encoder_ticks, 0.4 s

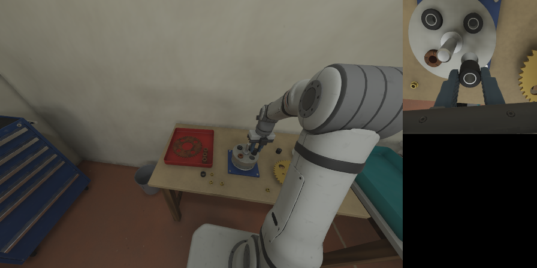R joints 4 17 114 0 49 -16, 519 -33 168, 0 0 -100, 20 -98 0, 29. Torso joints 465. Base. Head 10 42. Camera 6 165 703, 73 13 -67, 18 -98 0
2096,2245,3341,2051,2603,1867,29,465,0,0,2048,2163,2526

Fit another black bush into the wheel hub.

2097,2271,3363,2051,2555,1860,0,465,0,0,2048,2161,2525
